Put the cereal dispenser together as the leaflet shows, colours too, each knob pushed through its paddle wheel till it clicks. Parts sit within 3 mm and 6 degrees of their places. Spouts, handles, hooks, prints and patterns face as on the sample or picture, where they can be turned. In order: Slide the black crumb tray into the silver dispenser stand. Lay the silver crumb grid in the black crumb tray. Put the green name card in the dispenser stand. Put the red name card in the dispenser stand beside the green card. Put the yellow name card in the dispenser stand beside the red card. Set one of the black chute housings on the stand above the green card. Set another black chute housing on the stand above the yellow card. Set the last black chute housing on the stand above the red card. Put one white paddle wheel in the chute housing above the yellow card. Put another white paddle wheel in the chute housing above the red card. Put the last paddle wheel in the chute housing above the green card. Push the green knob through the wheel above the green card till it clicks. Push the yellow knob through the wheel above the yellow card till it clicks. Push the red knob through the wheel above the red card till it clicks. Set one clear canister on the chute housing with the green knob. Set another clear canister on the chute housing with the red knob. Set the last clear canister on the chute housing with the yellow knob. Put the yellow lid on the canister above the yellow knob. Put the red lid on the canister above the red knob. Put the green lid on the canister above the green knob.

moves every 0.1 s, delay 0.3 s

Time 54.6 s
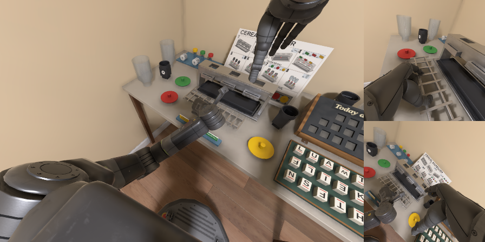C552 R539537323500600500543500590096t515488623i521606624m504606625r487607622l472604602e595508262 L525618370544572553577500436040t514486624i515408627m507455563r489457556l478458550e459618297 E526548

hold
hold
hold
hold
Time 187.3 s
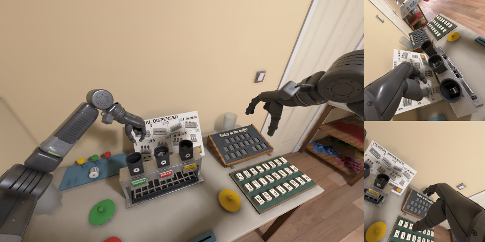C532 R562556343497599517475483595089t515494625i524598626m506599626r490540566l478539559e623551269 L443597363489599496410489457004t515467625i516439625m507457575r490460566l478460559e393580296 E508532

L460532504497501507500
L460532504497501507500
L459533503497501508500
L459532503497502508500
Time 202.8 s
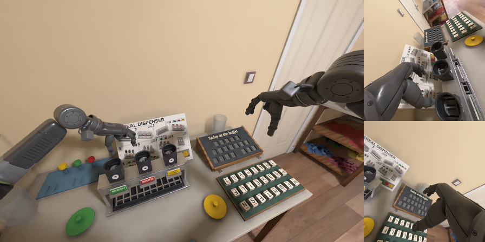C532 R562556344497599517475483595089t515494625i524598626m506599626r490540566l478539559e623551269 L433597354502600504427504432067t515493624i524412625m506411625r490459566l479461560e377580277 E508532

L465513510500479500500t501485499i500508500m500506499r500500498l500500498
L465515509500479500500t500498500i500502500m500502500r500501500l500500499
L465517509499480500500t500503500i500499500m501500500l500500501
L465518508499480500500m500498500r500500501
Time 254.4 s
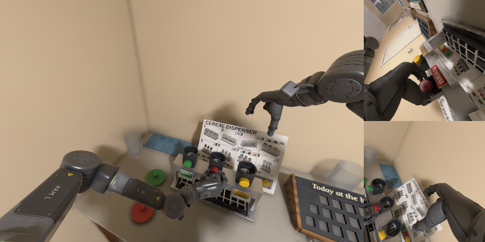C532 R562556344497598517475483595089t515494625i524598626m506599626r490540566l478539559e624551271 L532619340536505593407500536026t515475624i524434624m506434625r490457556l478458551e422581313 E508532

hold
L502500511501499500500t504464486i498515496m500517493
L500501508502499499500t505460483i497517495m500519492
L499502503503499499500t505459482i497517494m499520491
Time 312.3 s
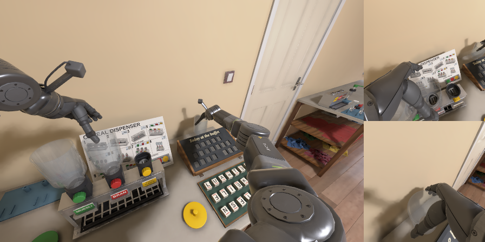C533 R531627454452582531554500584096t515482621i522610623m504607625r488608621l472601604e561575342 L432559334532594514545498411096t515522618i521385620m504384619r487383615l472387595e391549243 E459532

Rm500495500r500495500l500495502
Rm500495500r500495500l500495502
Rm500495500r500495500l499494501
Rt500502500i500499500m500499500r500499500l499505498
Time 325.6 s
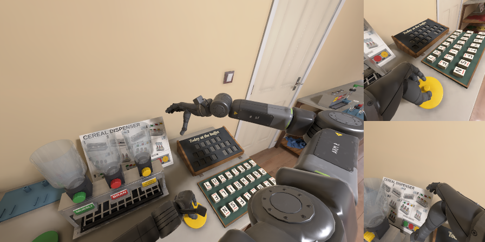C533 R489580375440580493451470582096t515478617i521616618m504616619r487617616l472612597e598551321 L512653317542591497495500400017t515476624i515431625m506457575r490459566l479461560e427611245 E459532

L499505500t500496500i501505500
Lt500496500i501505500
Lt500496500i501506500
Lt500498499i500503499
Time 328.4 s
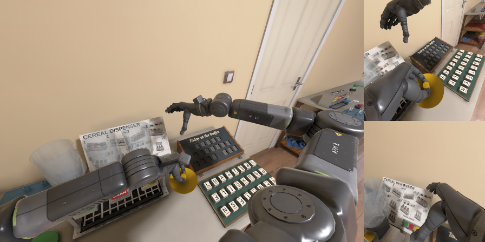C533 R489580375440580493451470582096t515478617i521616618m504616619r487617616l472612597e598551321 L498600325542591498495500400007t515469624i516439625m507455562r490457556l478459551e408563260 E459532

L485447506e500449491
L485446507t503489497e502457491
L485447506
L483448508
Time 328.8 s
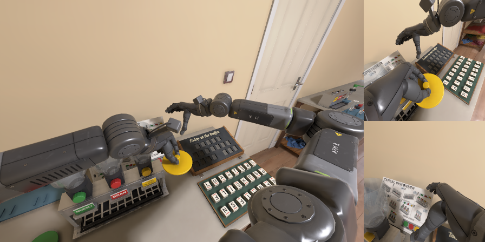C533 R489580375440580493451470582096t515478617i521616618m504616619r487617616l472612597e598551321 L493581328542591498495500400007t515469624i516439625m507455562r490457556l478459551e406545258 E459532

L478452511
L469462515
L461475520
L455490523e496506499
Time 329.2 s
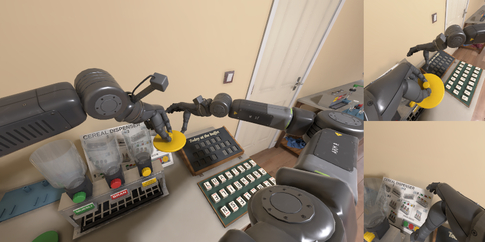C533 R489580375440580493451470582096t515478617i521616618m504616619r487617616l472612597e598551321 L486560331542591498495500400007t517469624i516439625m507455562r490457556l478459551e406531255 E459532

R499499499 L453502524e496511501
L455509523t500490497e496514501
L461512520e499514504
L472512514
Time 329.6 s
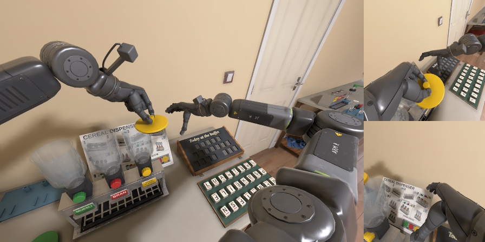C533 R489580375440580493451470582096t515478617i521616618m504616619r487617616l472612597e598551321 L468552341542591497495500400007t517469624i516439625m507455562r490457556l478459551e405532254 E459532

L486513506
L496510500
L499504498
hold
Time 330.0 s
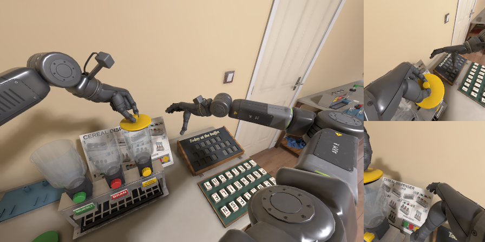C533 R489580375440580493451470582096t515478617i521616618m504616619r487617616l472612597e599551321 L456557347542591497495499400007t516469624i516439625m507455562r490457556l478459551e404537254 E459532

hold
hold
hold
hold
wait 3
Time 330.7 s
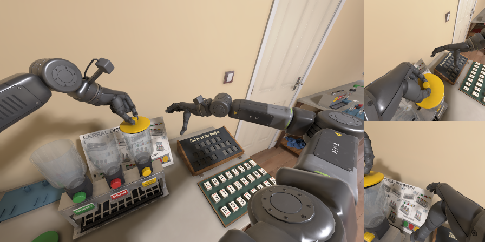C533 R489580375440580493451470582096t515478617i521616618m504616619r487617616l472612597e599551321 L456559347542591497495500400007t516469624i516439625m507455562r490457556l478459551e403538254 E459532

L500498498
L501498497
hold
L500499498
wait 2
L499500499501500500500
L498501499502500501500
L498502499
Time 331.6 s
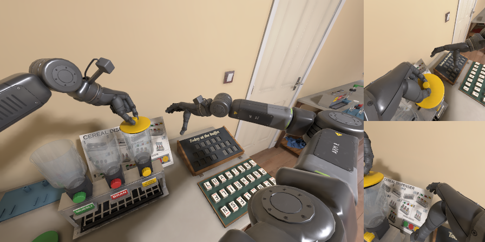C533 R489580375440580493451470582096t515478617i521616618m504616619r487617616l472612597e599551321 L456559347542591498495500400007t516469624i516439625m507455562r490457556l478459551e403538254 E459532

L499503498
L500504498
L500504498
L500503499
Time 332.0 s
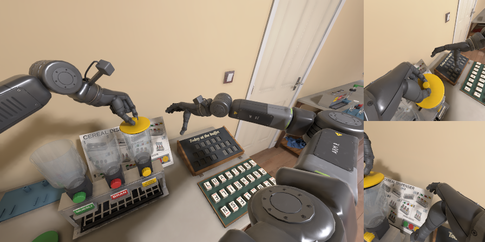C533 R489580375440580493451470582096t515478617i521616618m504616619r487617616l472612597e599551321 L456559347541591499495501400007t516469624i516439625m507455562r490457556l478459551e403538254 E459532

L500503499
hold
hold
L499499498
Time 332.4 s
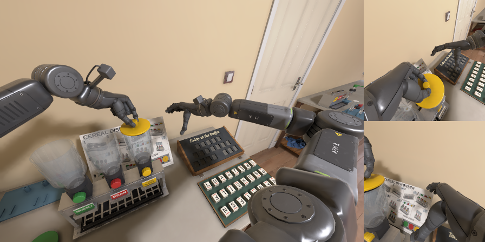C533 R489580375440580493451470582096t515478617i521616618m504616619r487617616l472612597e599551321 L456562347541591499495501400007t516469624i516439625m507455562r490457556l478459551e402539254 E459532

hold
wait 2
L500502498
L500506498
L500509499
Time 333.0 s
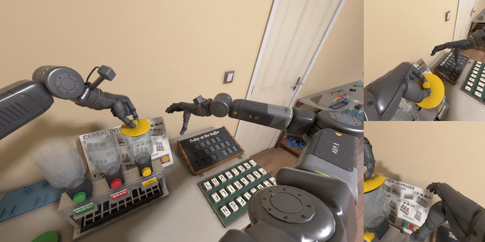C533 R489580375440580493451470582096t515478617i521616618m504616619r487617616l472612597e599551321 L456562347541591499495501400007t516469624i516439625m507455562r490457556l478459551e402539254 E459532

L499511499
L499512499
L499512499
hold
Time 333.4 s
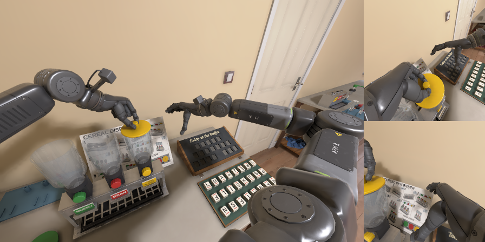C533 R489580375440580493451470582096t515478617i521616618m504616619r487617616l472612597e598551321 L456564347542591499495502400006t517469624i516439625m507455562r490457556l478459551e402541254 E459532

hold
hold
L500504500t498493498i500509497
L500498499t499497499i500503499
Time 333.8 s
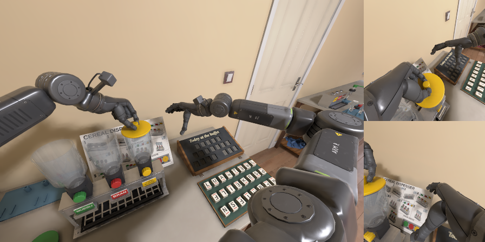C533 R489580375440580493451470582096t515478617i521616618m504616619r487617616l472612597e598551321 L456565348542591500495502400006t518469624i517439625m507455562r490457556l478459551e401542254 E459532

L500497499t500501500i500499500
Li501498500
Lt501501500i500498500
L499497498t501502500i500498500
L500493498t500506500i500494500m500500502r500501501l500501501
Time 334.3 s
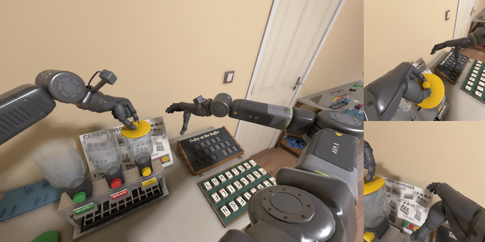C533 R489580375440580493451470582096t515478617i521616618m504616619r487617616l472612597e599551321 L456564347541591499495501400008t517470624i516438625m507455562r490457556l478459551e402541254 E459532

L500487498t498509500i499490500m500501506r500503503l500501504
L499478492501502501500m500502507r500502506l500501503e501486497
L496471484501503501500m500501507r500501504l501501506
L493473468501506502500t499501500m500500506r500500503l501501504
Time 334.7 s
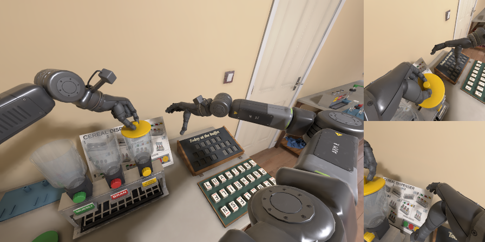C533 R489580375440580493451470582096t515478617i521616618m504616619r487617616l472612597e599551321 L456563347541591499495501400015t518474624i516433625m507455564r490458556l478459552e402540254 E459532

L490479455502509503500r500500502l501501504
L487487447503511504500r500500502l500500502
L485492447503511504500r500500502e471501466
L483504450502512504500r500500502e473507467
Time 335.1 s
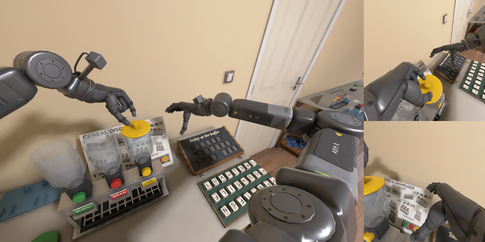C533 R489580375440580493451470582096t515478617i521616618m504616619r487617616l472612597e598551321 L454554341540592498490502400023t516480624i515427625m507457572r490460562l478461557e399535250 E459532

L481515454502512504500r500500502
L479529461502512504500r500500502
L477537467502511504500
L477541471501510503500
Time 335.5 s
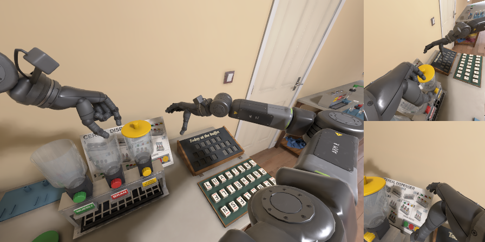C533 R489580375440580493451470582096t515478617i521616618m504616619r487617616l472612597e599551321 L449551321534594497475506403023t516480624i515426625m507457574r490460564l478461559e388536237 E459532

L478542473501510503500
L478542474502510504500e488527472
L477543473502510504500e489524468
L478542473502510504500
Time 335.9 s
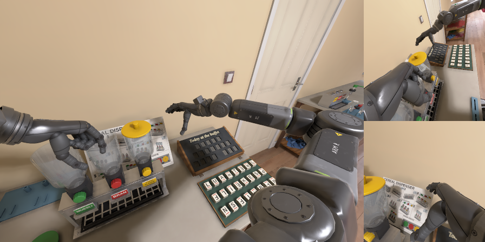C533 R489580375440580493451470582096t515478617i521616618m504616619r487617616l472612597e599551321 L439567305528596494459506409023t516480624i515426625m507457574r490460566l478461559e378551221 E459532

L478542473502510504500
L478543473502510503500
L477543473502510503500
L477542474502510504500
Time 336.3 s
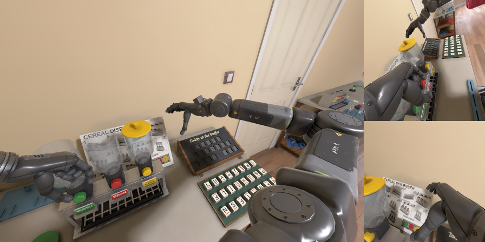C533 R489580375440580493451470582096t515478617i521616618m504616619r487617616l472612597e599551321 L430585295521598494446507416023t516480624i515426625m507457574r490460566l478461559e374561209 E459532

L478542474502510504500
L478542474502510504500e501513472
L478542473502510504500e502512473
L477541473503510504500e503511474
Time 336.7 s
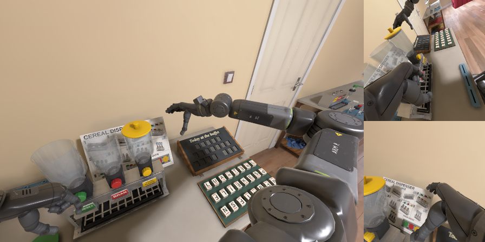C533 R489580376440580493451470582096t515478617i521616618m504616619r487617616l472612597e599551321 L421603284515599494435506424023t516480624i515426625m507457574r490460566l478461559e374570196 E459532

L478542473502510503500e504511476
L478542474502510503500e504509478
L478543474502510504500
L477542474503510504500
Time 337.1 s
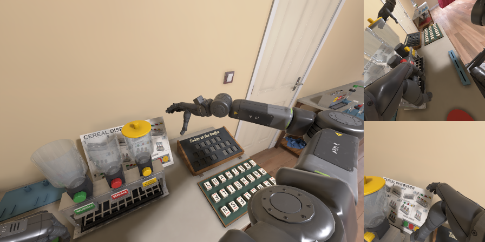C533 R489580376440580493451470582096t515478617i521616618m504616619r487617616l472612597e599551321 L412620274510599496425505434023t516480624i515426625m507457574r490460566l478461559e375574185 E459532

L477542474503509504500
L480538476502509503500
L483533479501508503500
L487523485501506502500
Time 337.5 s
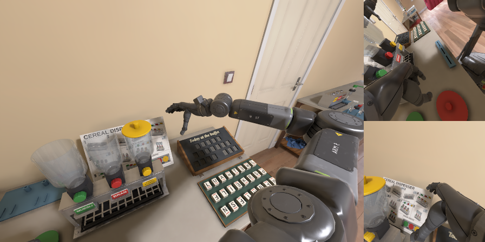C533 R489580376440580493451470582096t515478617i521616618m504616619r487617616l472612597e599551321 L403638263504600498416503446023t516480624i515426625m507457574r490460566l478461559e377578177 E459532

L492515491501503502500
L496506496
hold
hold
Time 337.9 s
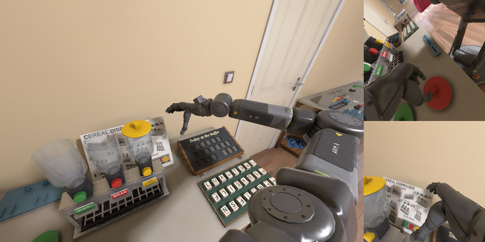C533 R489580376440580493451470582096t515478617i521616618m504616619r487617616l472612597e599551321 L397649256501600500411501454023t516480624i515426625m507457574r490460566l478461559e379580175 E459532

hold
hold
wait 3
L499500500
L499501501
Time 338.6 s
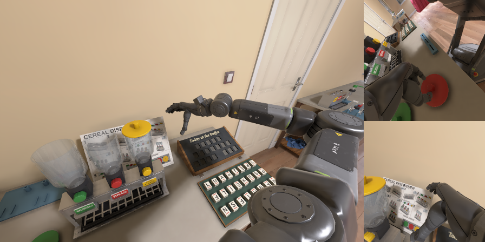C533 R489580376440580493451470582096t515478617i521616618m504616619r487617616l472612597e599551321 L396651255500600500411500454023t516480624i515426625m507457574r490460566l478461559e379581174 E459532

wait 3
L500503500t499496500i499504500
L500507500500501500500
L500512499i500505500
L500515499t500497500i500505500
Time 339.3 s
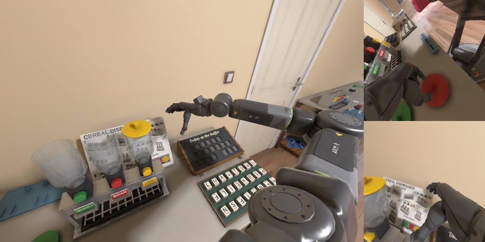C533 R489580376440580493451470582096t515478617i521616618m504616619r487617616l472612597e599551321 L396651256500600500411500454023t516480624i515427625m507457574r490460566l478461559e379581175 E459532

L500514499i500505500
L499510499t500497500i500505500
Lt500497500i501505500
L500501500t500497500i501505500
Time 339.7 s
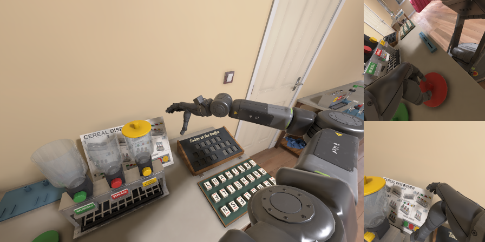C533 R489580376440580493451470582096t515478617i521616618m504616619r487617616l472612597e599551321 L396656255500600500411500455015t515475624i515433625m507457574r490460566l478461559e379584176 E459532

Lt500497500i501505500
Lt500497500i500505500
Lt500500501i500502499
Lt500496499i500505498r500500499l501500499
